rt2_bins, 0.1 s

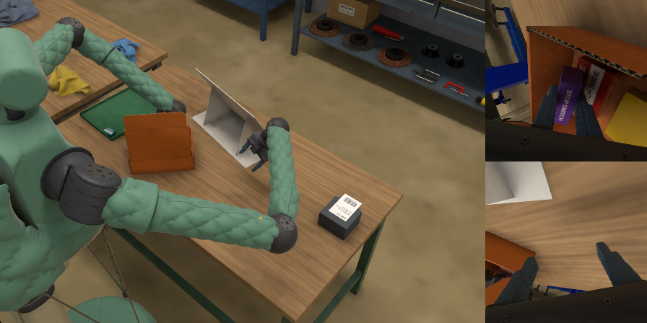R 776 -173 895, -29 42 -86, -19 -91 -38, 80. L 584 244 848, -65 32 -69, 48 -54 -69, 23. Base. Camera -254 -1037 2251, 53 46 -71, 66 -75 1

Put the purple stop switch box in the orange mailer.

0 128 128 128 128 128 128 70 127 128 125 129 127 130 228 128 128 128
